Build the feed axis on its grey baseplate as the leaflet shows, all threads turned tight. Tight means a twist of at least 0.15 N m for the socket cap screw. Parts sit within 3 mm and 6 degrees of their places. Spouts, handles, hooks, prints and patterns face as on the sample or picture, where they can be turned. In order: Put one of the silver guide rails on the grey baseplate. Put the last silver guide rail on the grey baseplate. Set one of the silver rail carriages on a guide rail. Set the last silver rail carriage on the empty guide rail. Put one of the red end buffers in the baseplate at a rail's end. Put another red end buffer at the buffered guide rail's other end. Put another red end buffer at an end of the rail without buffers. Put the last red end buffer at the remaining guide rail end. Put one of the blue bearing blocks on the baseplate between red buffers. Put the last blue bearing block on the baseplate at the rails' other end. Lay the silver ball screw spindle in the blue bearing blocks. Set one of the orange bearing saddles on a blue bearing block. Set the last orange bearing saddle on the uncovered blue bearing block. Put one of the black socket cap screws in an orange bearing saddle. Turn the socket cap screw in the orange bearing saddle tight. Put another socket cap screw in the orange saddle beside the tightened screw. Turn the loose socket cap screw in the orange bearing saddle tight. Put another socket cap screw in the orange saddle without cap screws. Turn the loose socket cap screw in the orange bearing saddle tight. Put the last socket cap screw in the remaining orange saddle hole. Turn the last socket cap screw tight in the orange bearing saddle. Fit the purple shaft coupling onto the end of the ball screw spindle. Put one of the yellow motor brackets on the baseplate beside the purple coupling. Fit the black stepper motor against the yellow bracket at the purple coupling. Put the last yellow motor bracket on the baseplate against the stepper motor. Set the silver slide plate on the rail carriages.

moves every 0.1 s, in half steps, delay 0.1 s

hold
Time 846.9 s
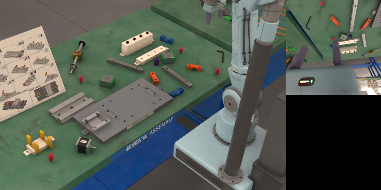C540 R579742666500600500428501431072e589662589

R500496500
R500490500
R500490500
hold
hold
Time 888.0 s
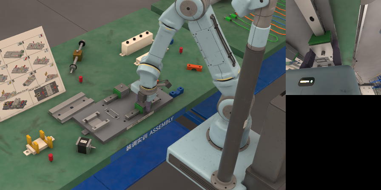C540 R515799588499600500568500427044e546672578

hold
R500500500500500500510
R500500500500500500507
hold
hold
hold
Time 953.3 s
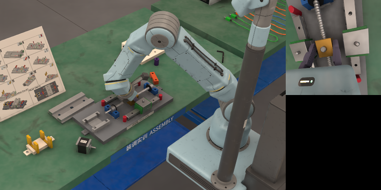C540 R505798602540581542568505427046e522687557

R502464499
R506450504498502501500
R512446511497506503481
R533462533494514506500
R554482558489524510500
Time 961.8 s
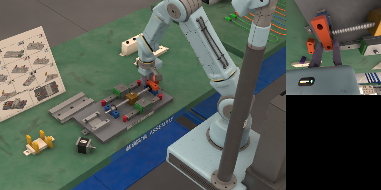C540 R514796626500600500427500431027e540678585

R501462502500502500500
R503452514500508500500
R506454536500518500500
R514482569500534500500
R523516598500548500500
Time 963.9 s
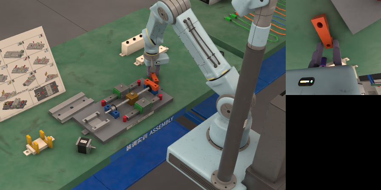C540 R521806654500600500404500474027e534691604

hold
R501500502
R501500502500500500473
hold
hold
hold
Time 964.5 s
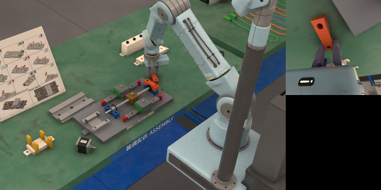C540 R521806655500600500404500474020e534691604

hold
hold
hold
hold
R500494500
R500484500
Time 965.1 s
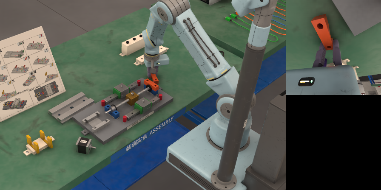C540 R521806655500600500404500474019e534691604

R499460498
R495438493
R483422474500494500500e513460447
R467420454500490500500
R450438429500486500500
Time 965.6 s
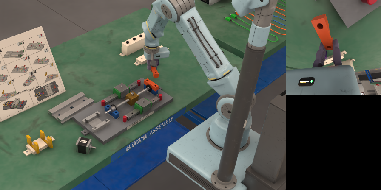C540 R519794652500600501404500472019e537684597

R438460413500482500500
R430480403500478500500
R432494401500478500500
R432500403498480501500
R430500402498478501500
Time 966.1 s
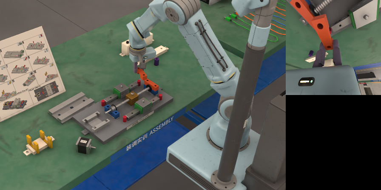C540 R501783626500600501411500454019e537677575

R429500400500478500500e480504443
R429500400500478500500e478508442
R432504403500480500500
R436512406500480500500
R445528422498482501500
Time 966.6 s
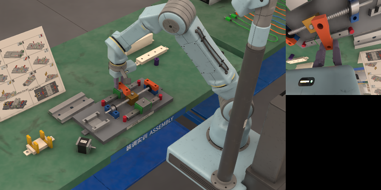C540 R482784598500600501422500437019e531679561

R459540442498488501500
R477536470500494500500
R492524488500498500500
hold
hold
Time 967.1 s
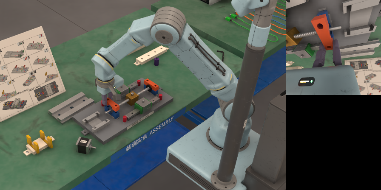C540 R474792587500600500427500431019e526684558

hold
hold
R500502500
R503506501
R503508501502500499500
R501508502
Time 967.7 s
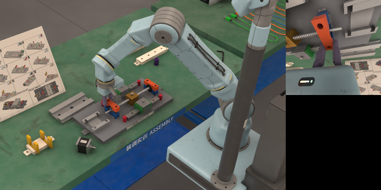C540 R475793588500600501427500431019e525684558

R500508500
R500508500
R500508500
R500508500
R500508500
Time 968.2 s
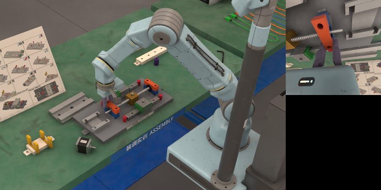C540 R475796588500600501427501431019e524685558

hold
hold
R500500500500500500500
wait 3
R500500500500500500510
R500500500500500500508
hold
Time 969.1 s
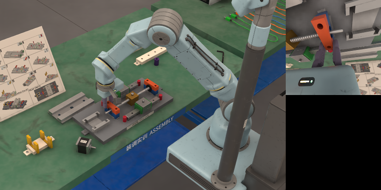C540 R475796588500600501427500431028e524685559

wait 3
R499500498
R497496499
R497480499
R500464500
R502452512500496500500
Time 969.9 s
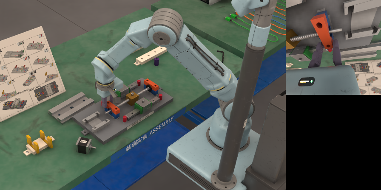C540 R474794588500600501427501431027e525684558

R505450532500490500493
R512466566500478500500
R518484595500468500500
R522496617500462500500
R524500625500458500500
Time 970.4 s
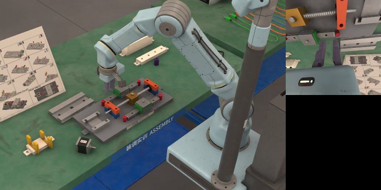C540 R477784601500600501439501421020e530680566

R524500625498458501500
R524500623500458500500
R524500625501458502500
R524500623501460502500
R525500627500458500500
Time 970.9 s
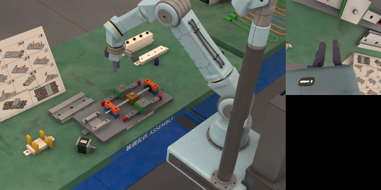C540 R484784639499600500478500402020e533686595

R522500626500458500500e509540580
R524500625500458500500
R525500627500458500500
R524500623501458502500
R524500623503458501500
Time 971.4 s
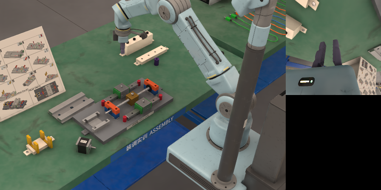C540 R490784670500600499514499401020e536696613

R522504613502462499500
R518508600500466500500
R514516569501476502500
R506522536501488502500
R500512511
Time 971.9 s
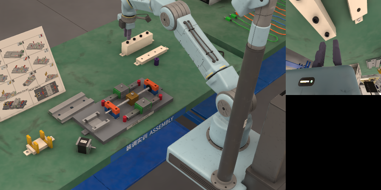C540 R495786699500600499546500411020e540716633

hold
R500500500
hold
hold
R500504500
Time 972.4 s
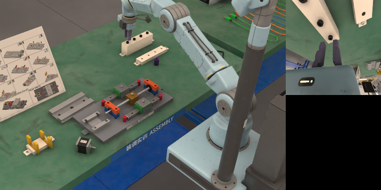C540 R495788700499600500547500412020e540718634

R500510500
R500520500
R500526500502500499500
R499522503
R499512503
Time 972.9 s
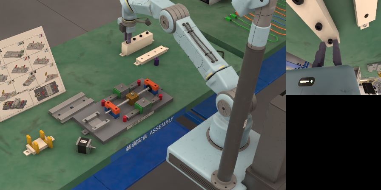C540 R495792700500600500547500412020e540719634

R499506503
hold
R500500500
R500500500500500500480
hold
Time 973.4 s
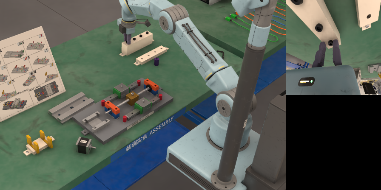C540 R495793701499600500547501412018e539721635

R500500500
hold
hold
hold
hold
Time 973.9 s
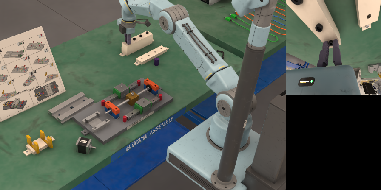C540 R495793701499600500547501412012e539721635

hold
R500492500
R500480500
R500456500
R499430498500498500500
R497414484500490500500
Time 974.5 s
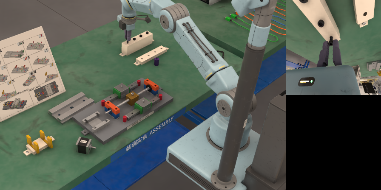C540 R495784701499600501548501412012e540717633

R494414464500480500500
R487434432500462500500
R484456404500446500500
R482478388500436500500
R480490380500428500500
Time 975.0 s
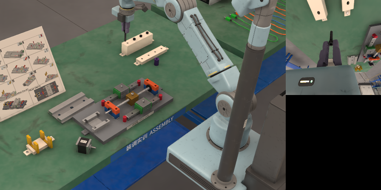C540 R492769684499600501574501433012e543701623

R478498374497424499500
R479500372497426499500e513446438
R480500376500428500500
R479498372500426500500
R480500376500428500500
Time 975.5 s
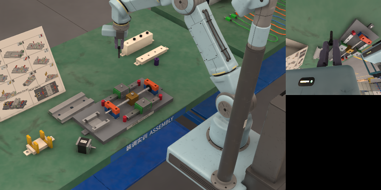C540 R486768645499600500600501506012e548681604

R481500378498428501500
R479500374497426499500
R479500374500426500500
R477502373500426500500
R480504376500428500500e495494479
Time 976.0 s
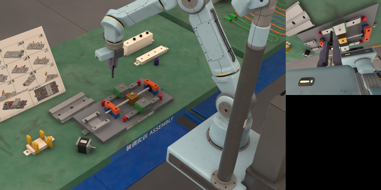C540 R481768613499600500576501565012e550676595

R483522396500438500500e489508506
R486540418500452500500e478516516
R491540450497470499500e476516510
R496528476497486499500e484512503
R500514494e492506503
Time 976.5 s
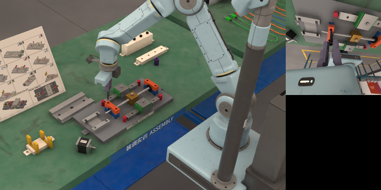C540 R477776590500600499539501592012e545678594

R500506500
hold
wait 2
R500502500
R500508500502500499500
R501512502
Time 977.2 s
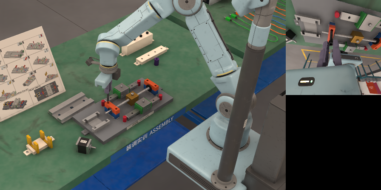C540 R477777590500600499539501592012e544678594

R500510500
R500510500
R500510500
R498510501
R500510500
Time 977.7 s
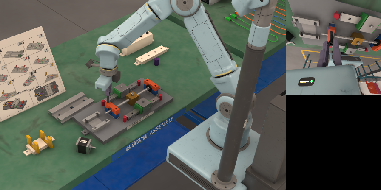C540 R477780590500600499539500592012e543679595

R500510500
R500510500
R500510500
R500510500
R500510500
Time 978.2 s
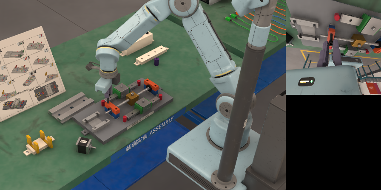C540 R477783590500600499539500592012e541681595

R500510500
R500510500
R500510500
R500510500
R500510500
